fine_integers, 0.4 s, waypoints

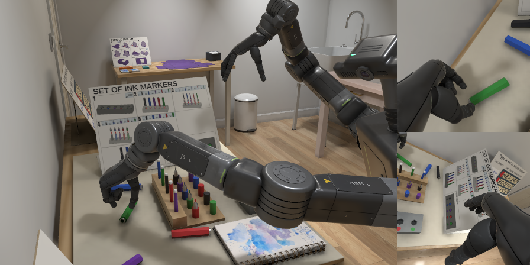R 498 -225 315, 0 0 -100, 100 0 0, 96, tips 15 -12 123, 21 106 124, 4 106 125, -13 107 122, -28 104 102. L 796 122 65, -1 -5 -100, -100 4 0, 18, tips 15 -23 124, 15 -69 125, 6 -44 74, -10 -40 66, -22 -39 60. Base. Camera 509 855 536, 11 -93 -35, -99 -12 -2
49837,-22540,31524,-22215,-22214,-11,9600,1496,-1203,12306,2110,10564,12424,395,10632,12533,-1254,10668,12163,-2814,10436,10223,79594,12208,6469,21471,-22410,460,1802,1518,-2349,12411,1482,-6942,12519,631,-4359,7419,-993,-4017,6574,-2173,-3914,5992,0,0,0

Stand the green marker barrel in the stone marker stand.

49896,-22460,31517,-22216,-22215,7,9600,1492,-1200,12307,2112,10562,12425,393,10631,12533,-1256,10666,12164,-2815,10434,10224,79617,10902,4697,21559,-22301,570,1786,1503,-2351,12458,1453,-6941,12483,624,-4393,7417,-1001,-3960,6582,-2154,-3913,6005,-1,-1,0
